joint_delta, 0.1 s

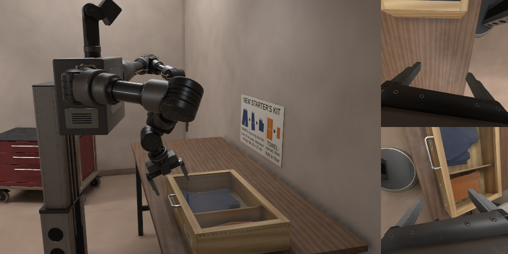R joints 90 33 -126 144 -53 -50 -99, 357 -181 237, 32 25 -91, 90 21 37, 110. L joints 113 73 -125 130 -76 -3 56, 352 442 303, 1 0 -100, -100 -2 -1, 110. Torso joints 922. Base. Camera 415 -1374 717, 1 98 -22, 100 -1 -1

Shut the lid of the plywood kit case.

R558497419498600509448500 L498500499498501499498500
